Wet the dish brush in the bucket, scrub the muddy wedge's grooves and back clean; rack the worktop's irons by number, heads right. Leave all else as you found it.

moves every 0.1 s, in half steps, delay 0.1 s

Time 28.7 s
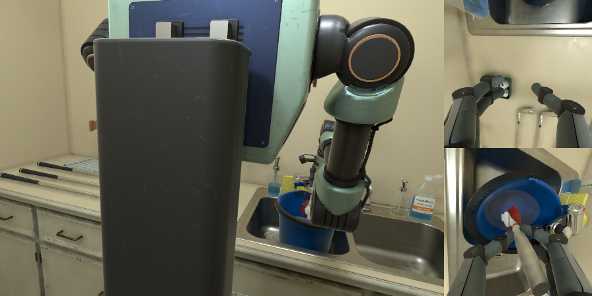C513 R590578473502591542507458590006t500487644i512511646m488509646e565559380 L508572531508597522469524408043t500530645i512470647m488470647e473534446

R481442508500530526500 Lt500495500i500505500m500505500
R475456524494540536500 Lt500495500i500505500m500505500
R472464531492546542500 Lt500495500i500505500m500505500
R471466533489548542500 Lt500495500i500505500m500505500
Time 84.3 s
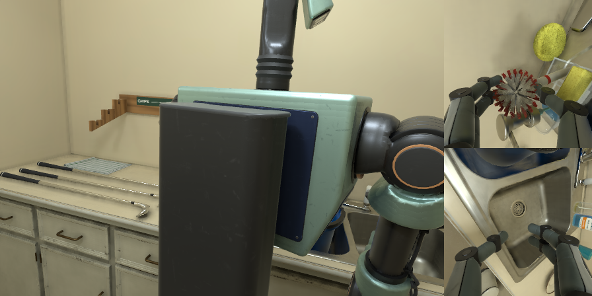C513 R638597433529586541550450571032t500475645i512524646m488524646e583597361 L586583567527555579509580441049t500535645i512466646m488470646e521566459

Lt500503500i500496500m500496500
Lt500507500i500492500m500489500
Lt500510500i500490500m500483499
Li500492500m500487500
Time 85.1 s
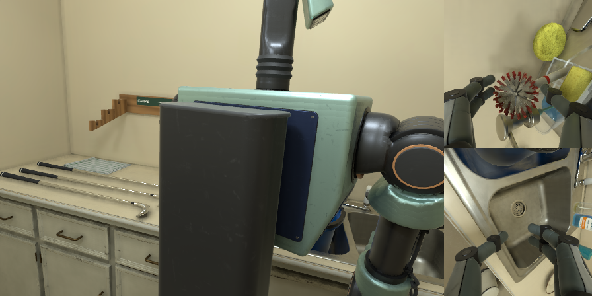C513 R638597433529586541550450571032t500475645i512524646m488524646e583597361 L586583567527555579509580441076t500547645i512454646m488453646e521566459

hold
hold
hold
L496494492
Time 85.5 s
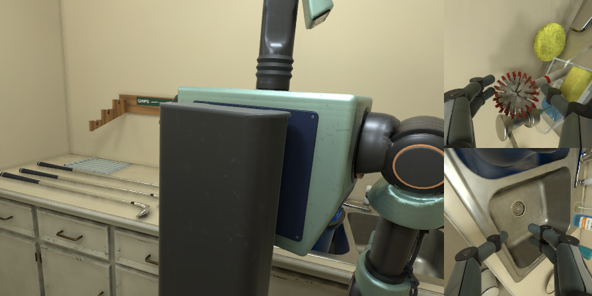C513 R638597433529586541550450571032t500475645i512524646m488524646e583597361 L586583567527555579509580441076t500547646i512454646m488454647e521566459

L494488485
L489480473
L483470461
L474468446
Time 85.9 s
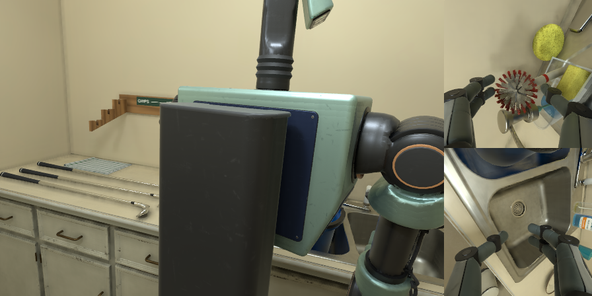C513 R638597433529587541550450571032t500475645i512524646m488524646e583597361 L585581564527555579509580441076t500547646i512454646m488454647e521568457

L462466438497500500500
L443478433493500502500
L428492436490502502500
L410514440485504506500
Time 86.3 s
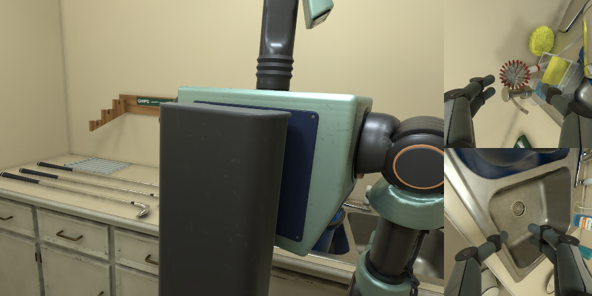C513 R638597433529586541550450571032t500475645i512524646m488524646e583597361 L578576553527557578509579439076t500547646i512454646m488454647e518576450

L400528445481506508500
L395540445477508512500
L396548444476512517500
L402554443472518521500
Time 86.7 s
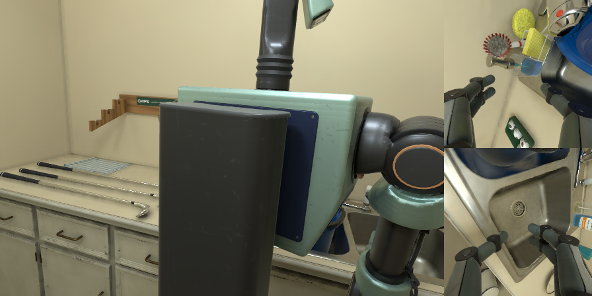C513 R638597433529587541550450571032t500475645i512524646m488524646e583597361 L559581540527567569502572430076t500547646i512454646m488454647e505586446

L407556443470522524500
L407558440469526526500
L408562438467528528500
L411562438466532529500
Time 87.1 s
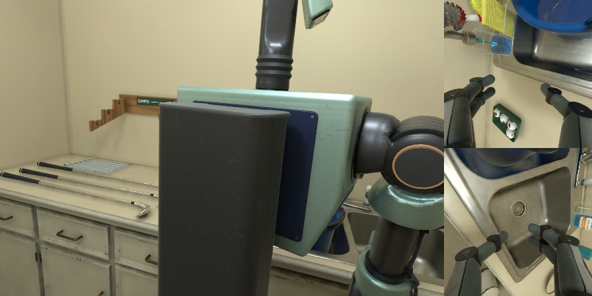C513 R638597433529587541550450571032t500475645i512524646m488524646e583597361 L540593528524582551481556419076t500547646i512454646m488454647e485590448

L414560441466534529500
L423554445469532526500
L434546451471528523500
L454532465477520515500
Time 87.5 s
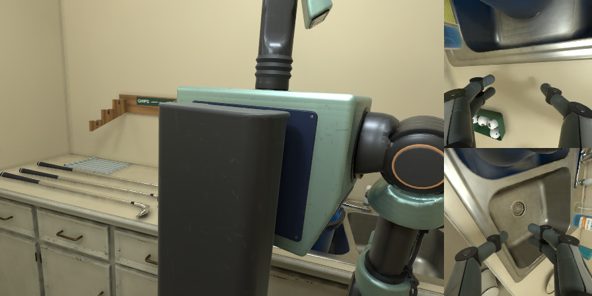C513 R637597433529586541550450571032t500475645i512524646m488524646e583597361 L523605516516595526453531417076t500547646i512454646m488454647e466588449

L469520478485512509500
L484510487493506505500
L495502493
hold
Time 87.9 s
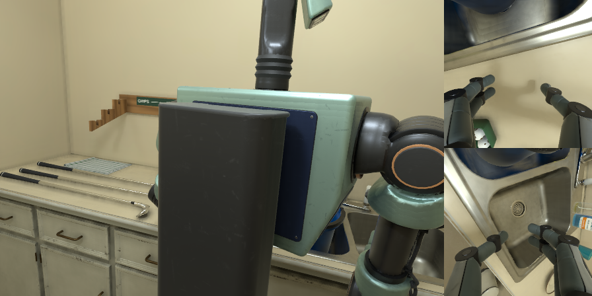C513 R637597434529586541550450571032t500475645i512524646m488524646e583597361 L516611510510598514443518420076t500547646i512454646m488454647e460587450

hold
L498498499
L498496499
R500488497e502490501 L498488499e503490503
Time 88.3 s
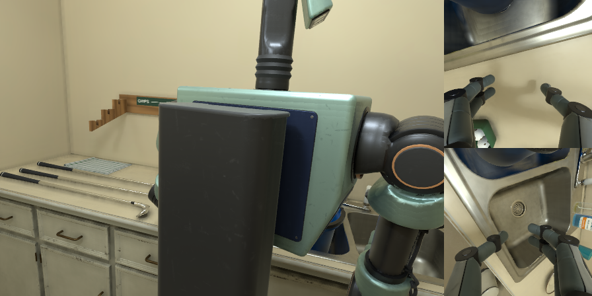C513 R638597433529586541550450571032t500475645i512524646m488524646e583597361 L516611510510598514443517420076t500547646i512454646m488454647e460587450

R500472497e502474501 L500472497e504474501
R500454497e503458503 L500456497500500500500e503460503
R500444497e503452505 L500444497e503452505
R500446497e503454505 L500444497e503452505
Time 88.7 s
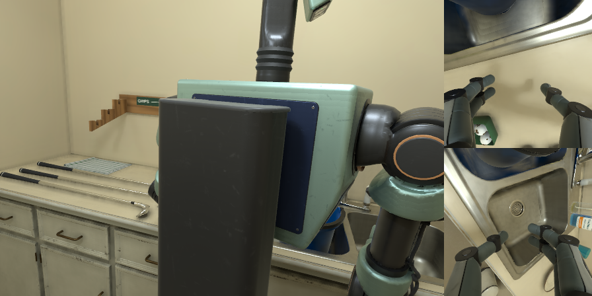C513 R638592434529586541550450571032t500475645i512524646m488524646e583592361 L516606510510598514443517420076t500547646i512454646m488454647e460582450

R500448497e503454505 L498446499e505454504
R500456497e502456501 L498456499e503458500
R500464497e498458496 L500464497e503460497
R500482497e495470493 L500480497e502472494
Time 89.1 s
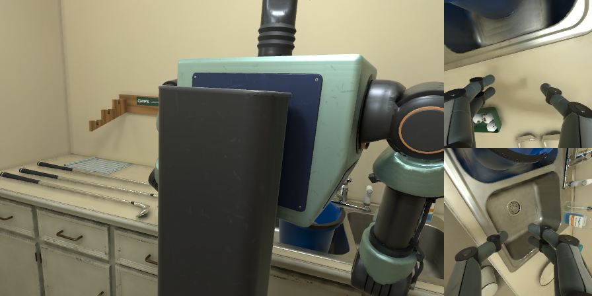C513 R638581433529586541550450571032t500475645i512524646m488524646e584583362 L516595510510599514443517420076t500547646i512454646m488454647e460573451

L500492497
hold
hold
hold
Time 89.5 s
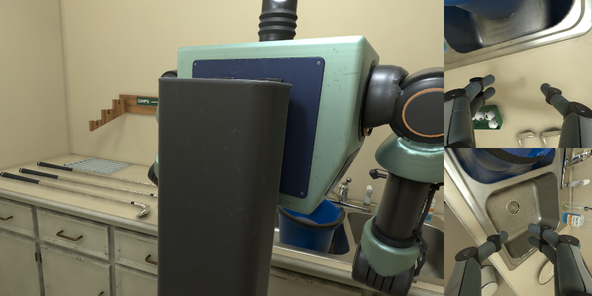C513 R637579433529587541550450571032t500475645i512524646m488524646e583579361 L516593510510599514443517420076t500547646i512454646m488454647e460569450

hold
B499504501
B498511502
B497521504
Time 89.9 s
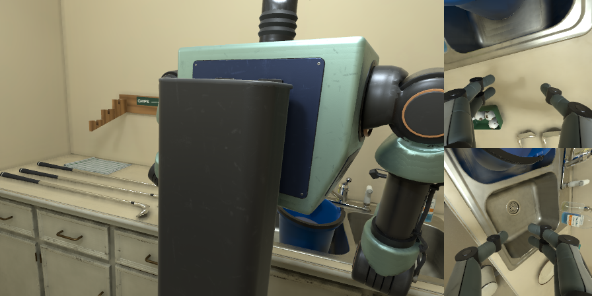C513 R637579434529586541550450571032t500475645i512524646m488524646e583579361 L516593510510599514443517420076t500547646i512454646m488454647e460569450

B495531506
B493540508
B491549510
B490555512
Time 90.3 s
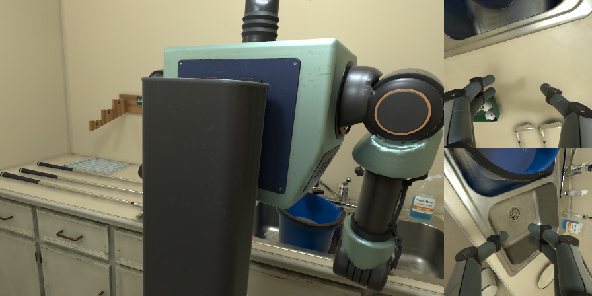C513 R627580440528587542549450571032t500475645i512524646m488524646e572579367 L504593515509599514444517419076t500547646i512454646m488454647e448569454

B489562513
B488566513
B487570514
B487572515
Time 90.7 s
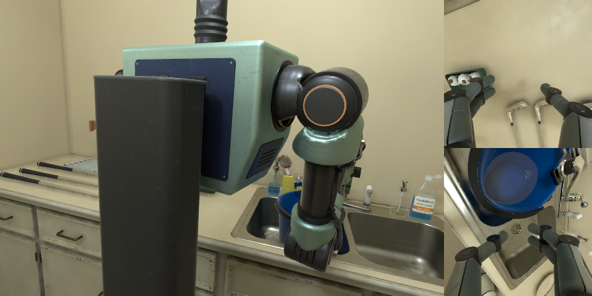C513 R601579455527586543546450573032t500475645i512524646m488524646e550579379 L475593525509599515447517417076t500547646i512454646m488454647e423569462

B487572515
B487571515
B487570514
B488566513
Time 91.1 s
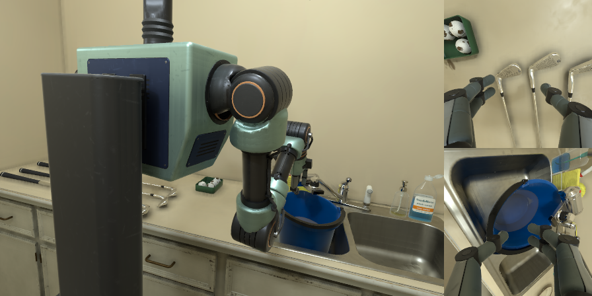C513 R569579471525587543543450575032t500475645i512524646m488524646e522579394 L441593536509599515451517415076t500547646i512454646m488454647e391569471

B489563513
B490556512
B492547510
B493540508
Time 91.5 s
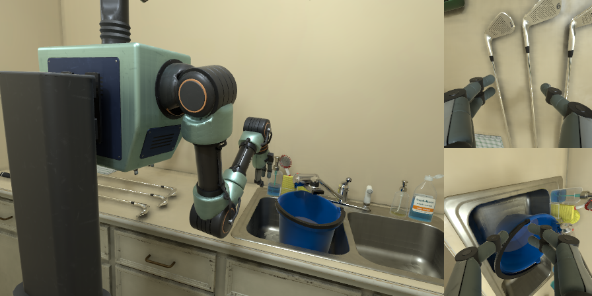C513 R541579484524586544540450577032t500475645i512524646m488524646e497579405 L410593545508598515454517413076t500547646i512454646m488454647e364569477

B494531506
B496522504
B498512503
B500506502
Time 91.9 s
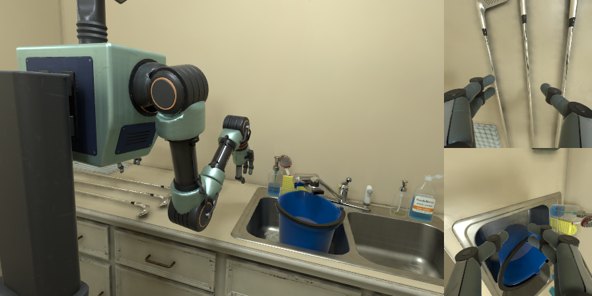C513 R526579490523586545539450577032t500475645i512524646m488524646e484579410 L394593548508598515455517412076t500547646i512454646m488454647e350570480

B500508502
B500517503
B499528505
B499538507
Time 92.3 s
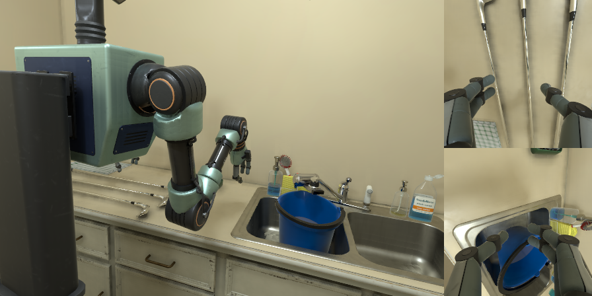C513 R524580492522587545538450578032t500475645i512524646m488524646e480579412 L392593549507599516456517412076t500547646i512454646m488454647e345570481

B499547509
B499554510
B498560511
B498566512
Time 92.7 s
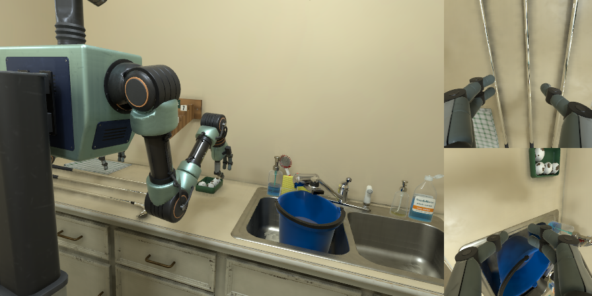C513 R504579503521586546536450578032t500475645i512524646m488524646e463579422 L370593557507599516458517411076t500547646i512454646m488454647e327569487

B498569513
B498571514
B498574514
B498574514
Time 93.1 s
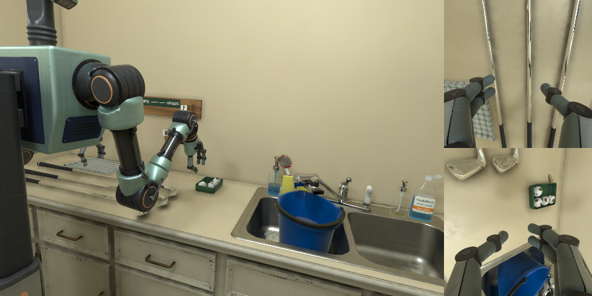C513 R475579518519586546534450580032t500475645i512524646m488524646e438579435 L340593567507599516461517409076t500547646i512454646m488454647e299569496

B498573514
B498568513
B498565512
R507500495 B498561512
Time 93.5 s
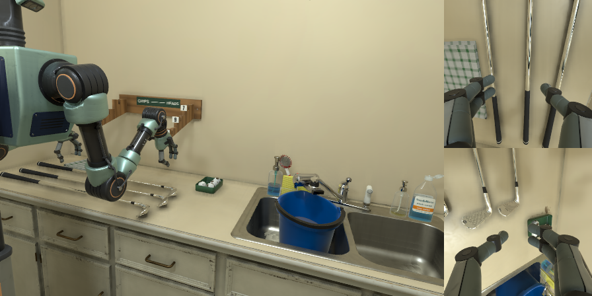C513 R443579533518587547530450581032t500475645i512524646m488524646e409579448 L306594577506599516465517408076t500547646i512454646m488454647e268569504

B498553511
B499546509
B499538507
B500529506
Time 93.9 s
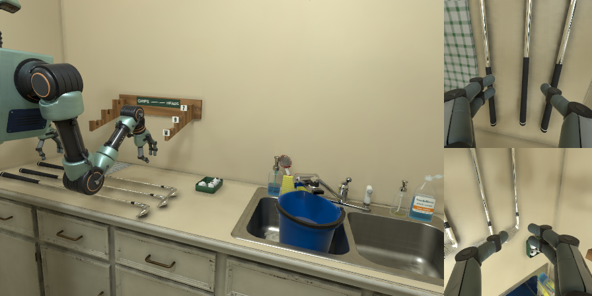C513 R419579543517586547528450582032t500475645i512524646m488524646e388579458 L280593582506599516468517407076t500547646i512454646m488454647e245570508

B500519504
B500509502
hold
hold
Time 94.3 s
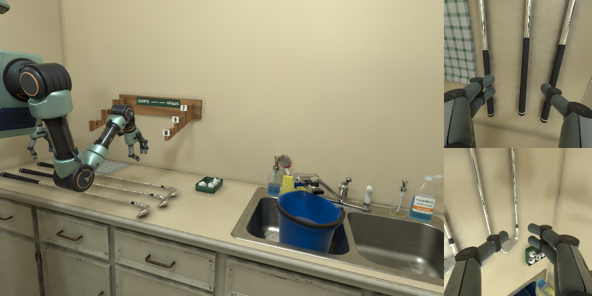C513 R409579547516587548527450582032t500475645i512524646m488524646e379579461 L270593585506599516469517407076t500547646i512454646m488454647e236570510

hold
hold
hold
R497508507496500502500 L501506508t500494500i500507500m500507500
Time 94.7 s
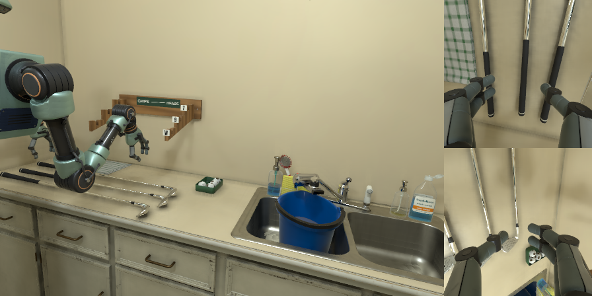C513 R410579547516586548527450582032t500475645i512524646m488524646e379579461 L271593584505599516469517407076t500547646i512454646m488454647e236569510

R500524516492500504500 L509512518t500489500i500512500m500512500
R500546531485500506500 L518524535501500498500i500512500m500512500
R497564544481500508500 L521536550t500489500i500512500m500512500
R493582559474502510500 L525550567501498498500t500497499i500502500m500502500
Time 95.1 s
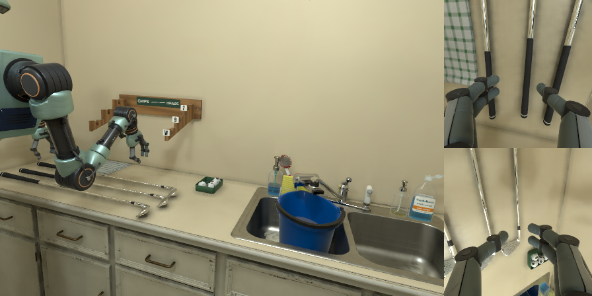C513 R409584550514589542528455585032t500475645i512524646m488524646e379578465 L272596588506598516469517407058t500538646i512463646m488463647e240570512

R493592566470502512500 L528558577t500488498i500509499m500509499
R491588565471500510500 L528556574t500498500i500501500m500501500
R492582558472500509500 L525550564502502501500t500489498i500509499m500509499
R493568546477500507500 L521540550t500501500i500500501m500500501
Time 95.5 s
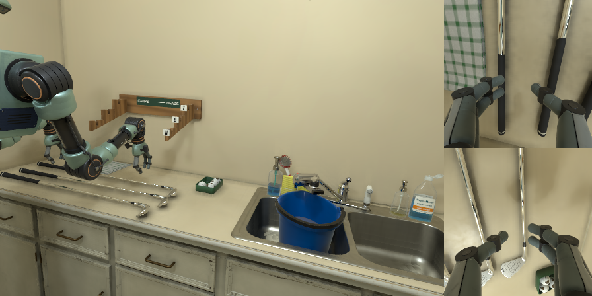C513 R408603563507597523531476592032t500475645i512524646m488524646e380572478 L278608604506598516470517406041t500529645i512471646m488470646e253569520

R495556537481500505500 L517532539502502501500t500492498i500507499m500507499
R497536523489500504500 L511520527t500503501i500499500m500499500
R498518512496500502500 L506510512i500499500
R500506503
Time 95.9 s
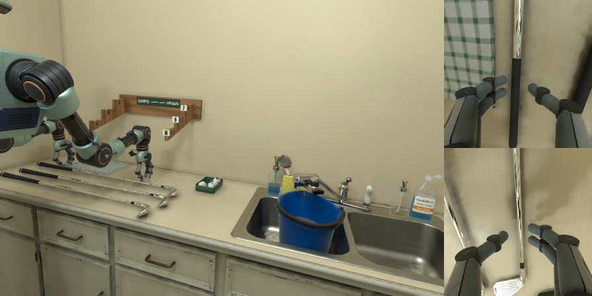C513 R407615571503600509532491594032t500475645i512524646m488524646e383565489 L281615613506599516469517407033t500525644i512475646m488475646e260566526

R498500499500500500500 L500498497
hold
hold
hold
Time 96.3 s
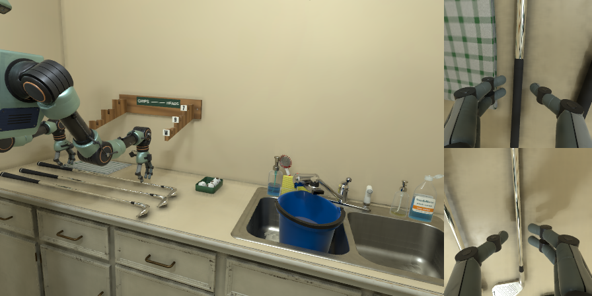C513 R406616572503600508532491594032t500475645i512524646m488524646e384564490 L281616613506598516469517407039t500529645i512472646m488472646e260566526

hold
R503498497
hold
hold
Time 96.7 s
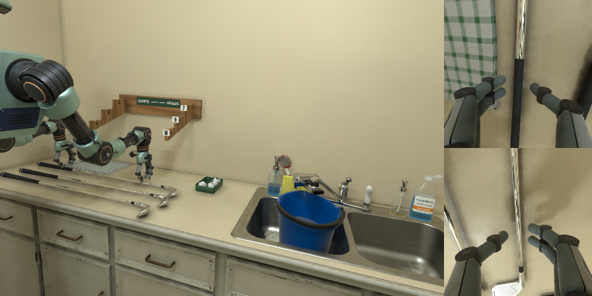C513 R407616572503600508532491594032t500475645i512524646m488524646e384564490 L282616614506598516469517407039t500529645i512472646m488472646e260566526

hold
R500508500497500500500t500504500i500495500m500496500 L499508502496500502500t500496500i500505500m500504500
R500520503493500502500 L501520506493500502500
R501528506492500504500m500496500 L502528507492500504500t500496500
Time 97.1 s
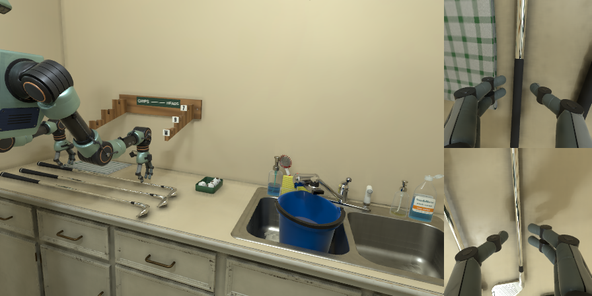C513 R407617572503600508532492594031t500476645i512523646m488524646e384563491 L281616614505599515469516406038t500528645i512473646m488473646e261565527

R502530504492500504500t500504500i500495500m500496500 L502530504491500505500t500496500i500504500m500504500
R500524500492500504500t500504500i500495500m500496500 L502522501492500504500t500496500i500504500m500504500
R500514497m500496500 L501512498t500496500i500504500
R499504494497500500500t500504500i500495500m500496500 L498504496t500496500i500504500m500504500
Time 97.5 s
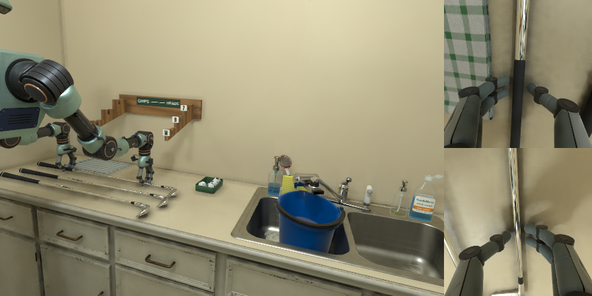C513 R407623573500600501532499595020t500481645i512517646m488519646e386559495 L282622615503600509468509406027t500523645i512479646m488478646e264562531

Rt500504500i500495500m500496500 L498500496500500500500t500496500i500504500m500504500
Rm500496500 Lt500496500i500504500
R500500500t500504500i500495500m500496500 Lt500496500i500504500m500504500
Rt500504500i500501500m500496500 Lt500496500i500504500m500504500
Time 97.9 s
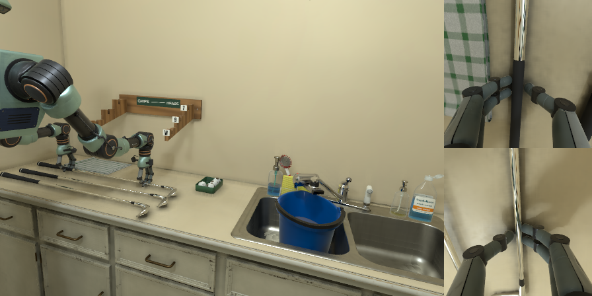C513 R407624573500600500532500595011t500485645i512513647m488514646e387558496 L281623615503600508468509406018t500518645i512483646m488482646e264561532

Ri500501500m500496500 Lt500501500i500500501
Rt500499500m500496500 Lt500501500i500501500m500499500
Rt500503499i500496499m500497499 Lt500491497i500508497m500506498
R500498497t500513494i500488496m500490496 L500498497t500481492i500516494m500514495
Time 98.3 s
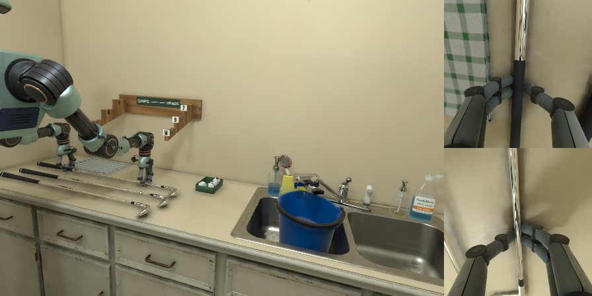C513 R407624573500600500532500595008t500487645i512513647m488511647e387558496 L281623615503600508468509406017t500517645i512484647m488484646e264561532

R498492496503500500500t500523488i500482492m500483492 L500492497503500500500t500474487i500520491m500519492
R498482496506500499500t500524486i500481491m500481490 L500480497504500498500
R499462494510500498500i500481491 L499462494508500496500i500520491m500519492
R502444491514500496500t500523487 L502446488514500496500
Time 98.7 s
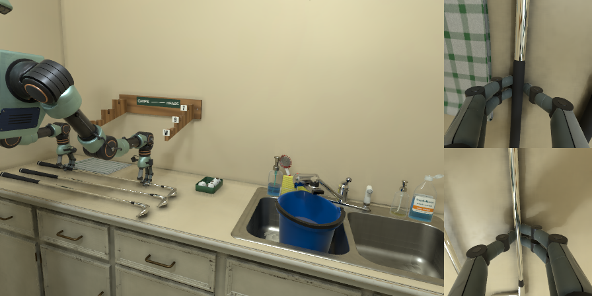C513 R407623573500600501532499595003t500490644i512510646m488510646e386560495 L282622615503600509468510406012t500515644i512486646m488485646e264562531

R505426484518500494500m500482491 L505430481518500494500
R509410476522500492500 L510416475522500492500
R515398469525500492500 L514402470525500492500
R519392464528500491500 L519394464528500491500
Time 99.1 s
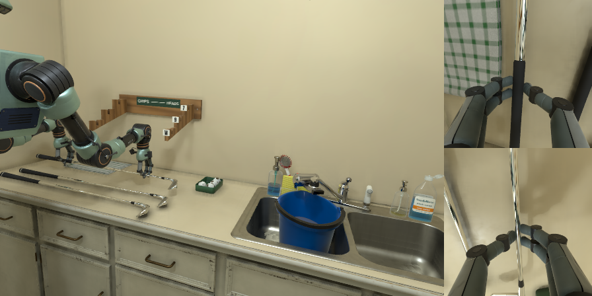C513 R408609571504599513532486594002t500490644i512509646m488509646e383566487 L283609613507597522469523408012t500515645i512486646m488485646e259567524

R520390462528500491500 L522390461528500491500
R520390462528500491500 L520392462528500491500
R521390465528500491500 L519390464528500491500
R521388468529500490500 L519390467526502490500
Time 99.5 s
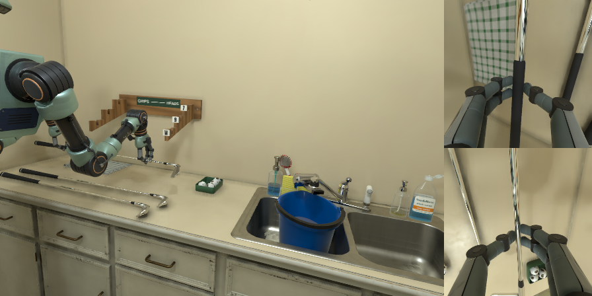C513 R412588564510594533530466589002t500490644i512509646m488509646e383572479 L287587606513590541471543414012t500515644i512486646m488485646e254571516

R521386471528500491500 L521388471526502490500
R523386475528500491500 L522388476526500490500
R524388486525500492500 L524390486525500492500
R525392497522502492500 L525392497523500493500
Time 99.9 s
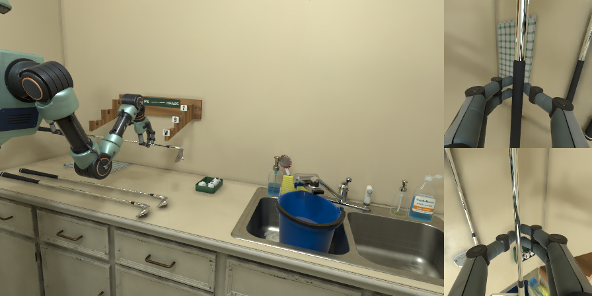C513 R416565559516585551527447580002t500490644i512509646m488509646e389572476 L291564601519580557474560425012t500515645i512486646m488485646e253571516

R527396514521502494500 L527398514521500494500
R529400531518500494500 L529404531515500494500
R531408551512500494500 L531414551511502496500
R532416565508500496500 L534420566508500496500
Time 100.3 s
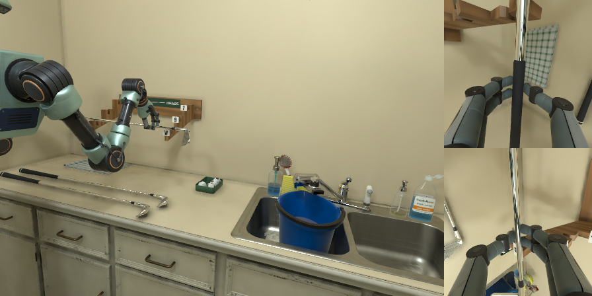C513 R422544562520575562525434571002t500490644i512509646m488509646e399566482 L297543604523570568477572434012t500515645i512486646m488485646e262567524

R533424576507500498500 L534428579508500496500
R533432583507500498500 L534436585
R533438589 L533442589504500498500
R535442590503500497500 L533448589
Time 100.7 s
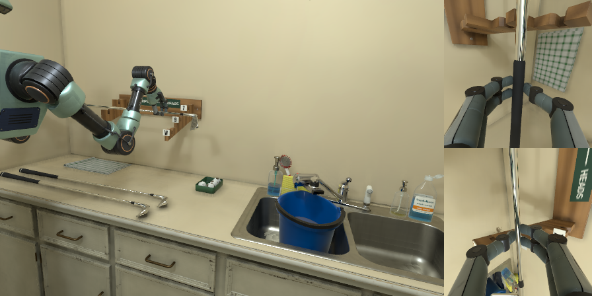C513 R429529578522572566524431568002t500490644i512509646m488509646e404552496 L304528620524566571479575438012t500515645i512486646m488485646e273556536

R534448595 L535454593
R534456595 L535462596503500500500
R534466597 L534472597
R532478593504500498500 L532482593
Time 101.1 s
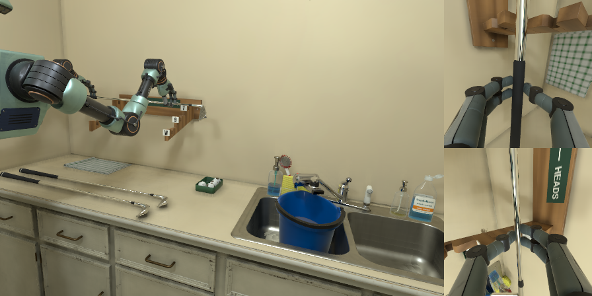C513 R437520597522572566523430568002t500490644i512509646m488509646e405535507 L312519639524565572479576438012t500515645i512486646m488485646e281540546

R527488578 L527490578
R518494561 L519496559
R509496533 L509500533
R501494514 L501500514
